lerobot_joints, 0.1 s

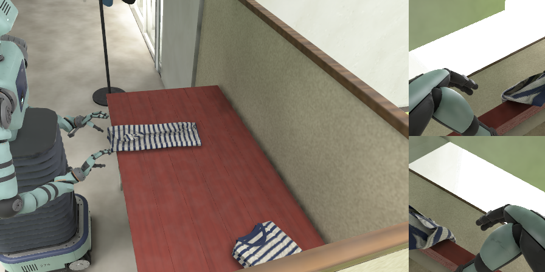R joints 3 34 -57 94 -105 -68 168, 369 -111 800, 87 40 -28, 31 0 95, 80, tips 13 -7 104, 17 85 105, 4 86 105. L joints -18 6 -13 93 -28 51 10, 372 147 800, 87 -41 -28, -31 0 -95, 79, tips 12 6 104, 18 -85 105, 3 -85 105. Torso joints 256. Base. Camera 401 -1164 1818, 29 71 -64, 95 -28 11
{"right_j1.pos": 2.8, "right_j2.pos": 34.0, "right_j3.pos": -56.9, "right_j4.pos": 93.7, "right_j5.pos": -105.0, "right_j6.pos": -68.3, "right_j7.pos": 168.5, "right_grip.pos": 99, "right_thumb_x.pos": 13.2, "right_thumb_y.pos": -6.9, "right_thumb_z.pos": 104.1, "right_index_x.pos": 17.3, "right_index_y.pos": 85.4, "right_index_z.pos": 105.0, "right_middle_x.pos": 3.8, "right_middle_y.pos": 85.8, "right_middle_z.pos": 105.2, "left_j1.pos": -17.8, "left_j2.pos": 6.3, "left_j3.pos": -12.7, "left_j4.pos": 92.7, "left_j5.pos": -27.6, "left_j6.pos": 51.0, "left_j7.pos": 10.3, "left_grip.pos": 98, "left_thumb_x.pos": 12.4, "left_thumb_y.pos": 6.4, "left_thumb_z.pos": 104.4, "left_index_x.pos": 17.8, "left_index_y.pos": -85.3, "left_index_z.pos": 105.3, "left_middle_x.pos": 3.3, "left_middle_y.pos": -85.0, "left_middle_z.pos": 105.4, "t1.pos": 256.0, "forward.pos": 0.0, "left.pos": 0.0, "turn_left.pos": 0.0}

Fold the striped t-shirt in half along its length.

{"right_j1.pos": 5.5, "right_j2.pos": 33.5, "right_j3.pos": -59.8, "right_j4.pos": 89.9, "right_j5.pos": -103.9, "right_j6.pos": -73.7, "right_j7.pos": 171.9, "right_grip.pos": 99, "right_thumb_x.pos": 13.1, "right_thumb_y.pos": -6.7, "right_thumb_z.pos": 104.1, "right_index_x.pos": 17.4, "right_index_y.pos": 85.3, "right_index_z.pos": 104.8, "right_middle_x.pos": 3.8, "right_middle_y.pos": 85.6, "right_middle_z.pos": 105.3, "left_j1.pos": -15.9, "left_j2.pos": 6.8, "left_j3.pos": -13.1, "left_j4.pos": 89.1, "left_j5.pos": -27.7, "left_j6.pos": 55.8, "left_j7.pos": 7.4, "left_grip.pos": 98, "left_thumb_x.pos": 12.5, "left_thumb_y.pos": 6.4, "left_thumb_z.pos": 104.4, "left_index_x.pos": 17.7, "left_index_y.pos": -85.4, "left_index_z.pos": 105.0, "left_middle_x.pos": 3.4, "left_middle_y.pos": -85.7, "left_middle_z.pos": 105.3, "t1.pos": 255.7, "forward.pos": -0.1, "left.pos": 0.0, "turn_left.pos": 0.0}
